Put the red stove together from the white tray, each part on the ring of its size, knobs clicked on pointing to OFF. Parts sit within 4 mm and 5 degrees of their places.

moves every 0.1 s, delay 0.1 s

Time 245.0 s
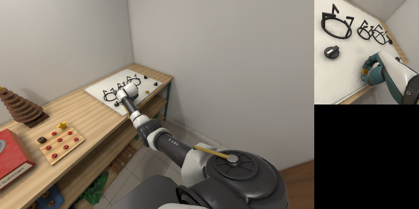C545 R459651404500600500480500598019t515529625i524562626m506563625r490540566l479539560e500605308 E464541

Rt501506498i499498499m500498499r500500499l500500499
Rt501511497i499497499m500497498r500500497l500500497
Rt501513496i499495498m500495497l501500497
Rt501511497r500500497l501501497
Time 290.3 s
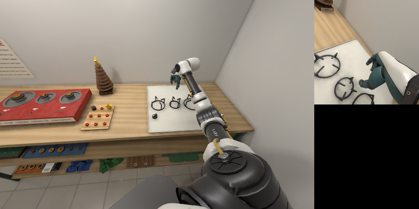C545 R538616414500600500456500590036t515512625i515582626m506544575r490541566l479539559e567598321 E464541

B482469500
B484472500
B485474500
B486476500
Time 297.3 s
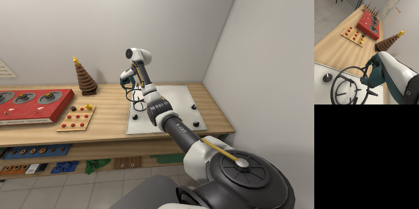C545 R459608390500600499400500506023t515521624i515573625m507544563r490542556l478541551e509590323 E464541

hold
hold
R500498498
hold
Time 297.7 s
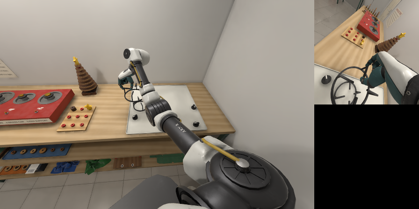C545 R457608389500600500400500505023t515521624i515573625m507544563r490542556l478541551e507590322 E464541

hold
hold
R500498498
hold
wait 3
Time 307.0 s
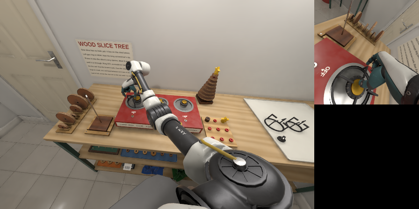C545 R459625392503600499400503507037t515511625i515583625m507543573r490542563l478540557e509594321 E464541

R535473495500498501500l500500502
R551483494500496501500r500499501
R558492493500495500500r500499501l501500501
R560498493500495500500
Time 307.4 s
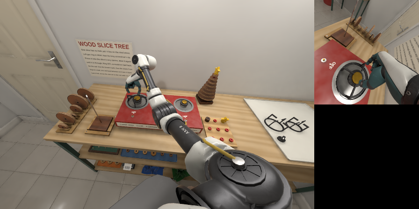C545 R470615391502600500400502505037t515511625i515582625m507544574r490542565l478540559e517596323 E464541

R560499492500495501500r500499501
R560499492500494501500
R560499492499494501500
R561499493499495501500
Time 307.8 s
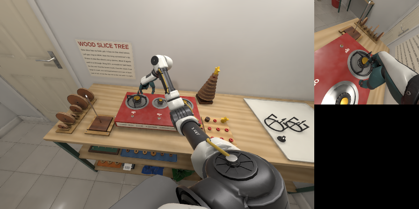C545 R493615389501600501400501498037t515511625i515582625m507544574r490540566l479539560e538600324 E464541

R560498493499495501500
R556498493500496500500
R548498494500497500500
R530498495
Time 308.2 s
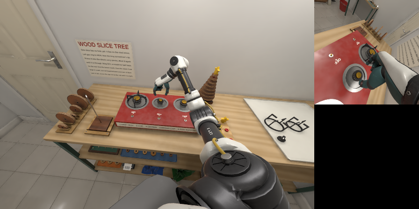C545 R515615387500600500400500491037t515511625i515582625m507544574r490540566l479539560e560598322 E464541

R513498497
hold
hold
hold
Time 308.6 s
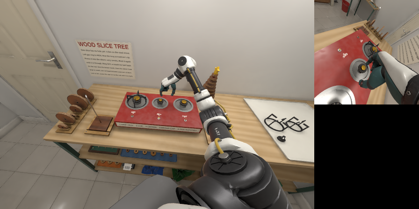C545 R523615386500600500400500490037t515511625i515582625m507544574r490540566l479539560e568595321 E464541

hold
hold
R500498499
hold
hold
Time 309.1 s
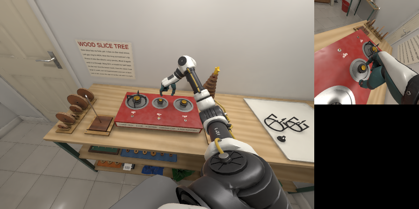C545 R523615386500600500400500490037t515511625i515582625m507544574r490540566l479539560e568595321 E464541

hold
hold
B498499500
B497497500
R501498498 B495495501
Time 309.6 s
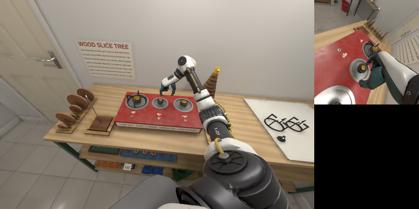C545 R523616386500600500400500490037t515511625i515582625m507544574r490540566l479539560e568595321 E464541

B493494501
B491492501
R500498498 B489490501
B487489502
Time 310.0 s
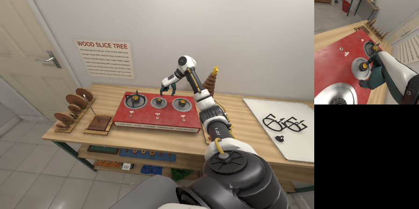C545 R523616386500600500400500490037t515511625i515582625m507544574r490540566l479539560e568595321 E464541

B486488502
B485486502
B483484502
B481483503
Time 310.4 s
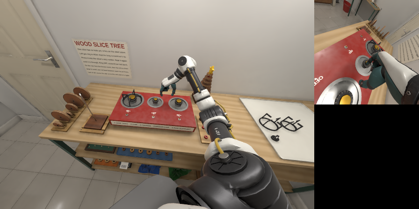C545 R523615386500600500400500490037t515511625i515582625m507544574r490540566l479539560e568595321 E464541

B479482503
B477480503
B476479503
B475478503
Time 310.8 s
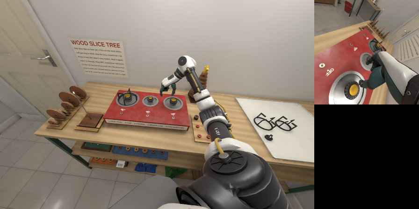C545 R523616386500600500400500490037t515511625i515582625m507544574r490540566l479539560e568595321 E464541

B474477504
B473475504
B471474504
B469473504
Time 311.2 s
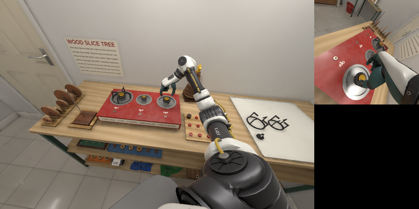C545 R523616386500600500400500490037t515511625i515582625m507544574r490540566l479539560e568595321 E464541

B468472504
B468471504
B467470504
B465469505
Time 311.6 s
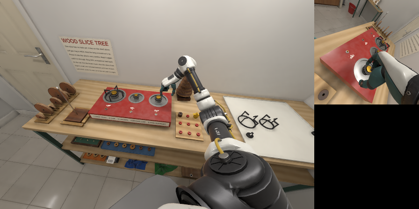C545 R523615387500600500400500490037t515511625i515582625m507544574r490540566l479539560e568595321 E464541

B465469505
B464468505
B463467505
B462466505
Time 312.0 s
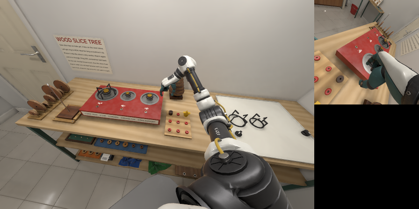C545 R523616386500600500400500490037t515511625i515582625m507544574r490540566l479539560e568595321 E464541

B461465505
B460465505
B460465505
B461465505
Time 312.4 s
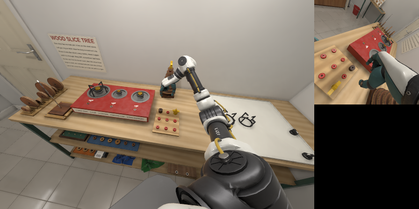C545 R523616386500600500400500490037t515511625i515582625m507544574r490540566l479539560e568595321 E464541

B460464506
B460464506
B459464506
B459464505
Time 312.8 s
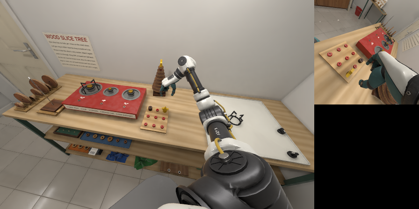C545 R523616386500600500400500490037t515511625i515582625m507544574r490540566l479539560e568595321 E464541

B460464505
B460463505
B460464506
B460465506
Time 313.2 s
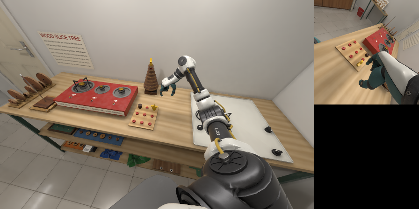C545 R523615387500600500400500490037t515511625i515582625m507544574r490540566l479539560e570595321 E464541

B460464505
B461465505
B461466505
B461466505
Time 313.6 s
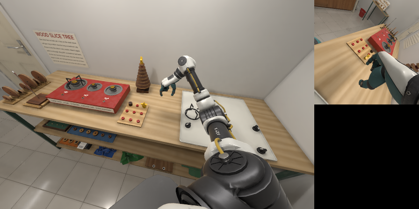C545 R523615387500600500400500490037t515511625i515582625m507544574r490540566l479539560e567595321 E464541

B463466505
B463466505
B464468505
B465469505
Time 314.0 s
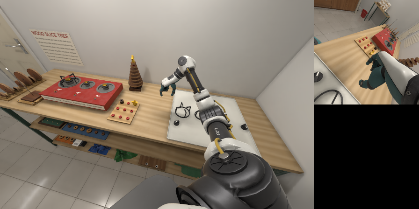C545 R523616387500600500400500490037t515511625i515582625m507544574r490540566l479539560e567595321 E464541

B466470505
B467471504
B468472504
B469472504
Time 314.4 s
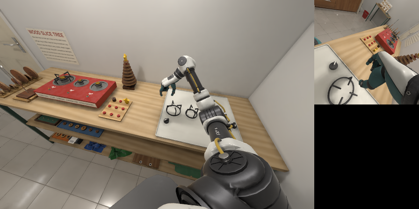C545 R523616386500600500400500490037t515511625i515582625m507544574r490540566l479539560e567595321 E464541

B470473504
B471474504
B473476504
B474477503
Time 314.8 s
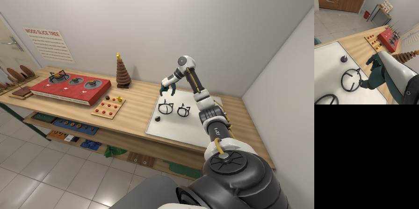C545 R523616386500600500400500490037t515511625i515582625m507544574r490540566l479539560e569595321 E464541

B475478503
B477480503
B479481503
B480482503
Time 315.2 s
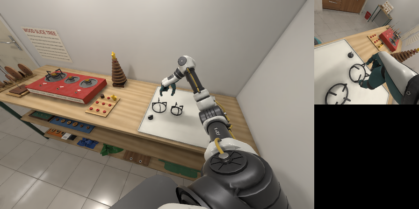C545 R523616387500600500400500490037t515511625i515582625m507544574r490540566l479539560e567595321 E464541

B482484503
B483485502
B485487502
B487488502
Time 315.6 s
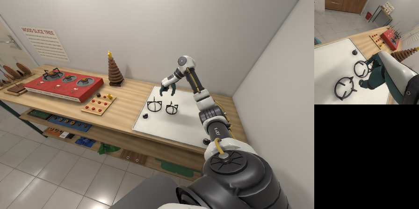C545 R523616386500600500400500490037t515511625i515582625m507544574r490540566l479539560e567595321 E464541

B489490502
B490491501
B491493501
B494495501
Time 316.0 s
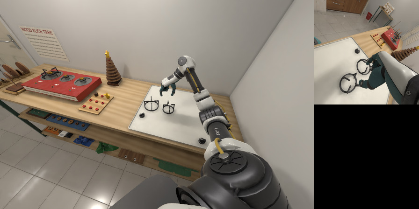C545 R523616386500600500400500490037t515511625i515582625m507544574r490540566l479539560e567595321 E464541

B496496500
B497497500
hold
hold
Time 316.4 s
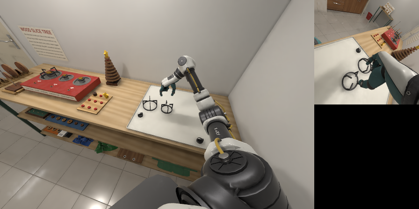C545 R523615387500600500400500490037t515511625i515582625m507544574r490540566l479539560e568595321 E464541

hold
R496513500t500501500i499498500
R492529502t500504500i499495500
R489544503i500495500
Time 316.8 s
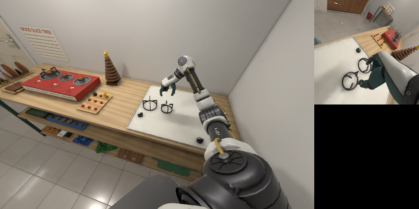C545 R523617387500600500400500490036t515512625i515582625m507544574r490540566l479539560e567596321 E464541

R490546504t500504500i500495500
R493541502t500504500
R497532500t500502500i500497500
R500522498t501512498i502488498m500500498r500500498l500500499
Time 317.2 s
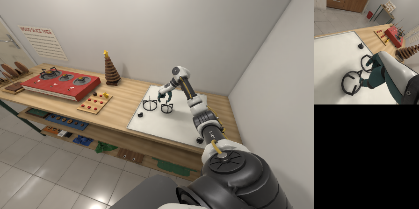C545 R519634388500600499400500490029t515516625i515576625m507544574r490540566l479539560e561602319 E464541

R500514498t500504499i501495499m499500500r499500500l500499500
Rt500499500i500503500m500500501r500500501
Ri499507501m500500501l500500501
hold
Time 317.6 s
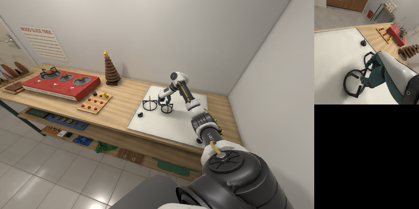C545 R519641388500600500400500490020t515522624i516570625m506544574r490540566l479539559e560605318 E464541

hold
hold
Rt500506500i500495500
hold
Ri500495500
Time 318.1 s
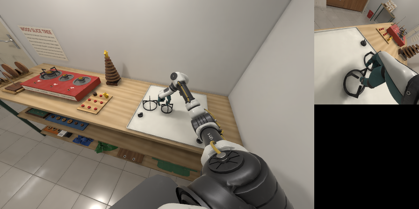C545 R519641388500600500400500490021t515522624i515572625m506544574r490540566l479539560e560605318 E464541

Rt500504500i500495500
Rt500504500i500495500
Rt500504500i500495500
Rt500501500i500499500
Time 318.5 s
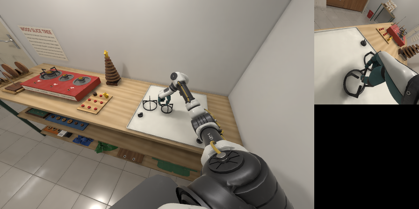C545 R519641388500600500400500490015t515526625i515567626m506543574r490540566l479539560e560605318 E464541

Rt500508498i501492498m500500499r500500499l500500499
R500499499t501516495i502484495m500500497r500500497l501500497
Rt502520494i503480494
Ri503481494m500500497r500500497l501500497
Ri503480493m500500497r500500497l500500497
R499497498t501519494m500500497
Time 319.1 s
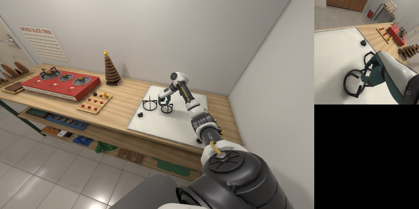C545 R519641389500600500400500490012t515528624i516566625m506544571r491540563l479539557e560605318 E464541

R500493498m500500497r500500497l500500498
R500486498t501520494m500500497r500500497l500501498
R500472499500501500500
R499459499t502520494i502481494m500500497r499501498l500501498
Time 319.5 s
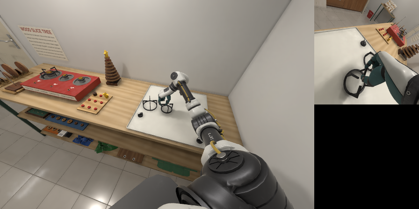C545 R519640388500600500400500490012t515527624i516565625m507544568r491540560l479539554e561604318 E464541

R497448501501504500500
R493443503500508500500
R485447508500514500500i503481494m500501498r500501499l500501499
R477455513500517500500
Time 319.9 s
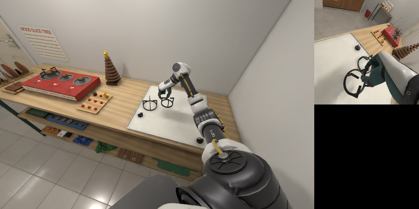C545 R518622389500600500400500495013t515527624i515566625m507544564r490541558l478541552e562599321 E464541

R468467519500520500500
R463477523500521500500r500501499
R459487525500520500500
R460493525501518499500
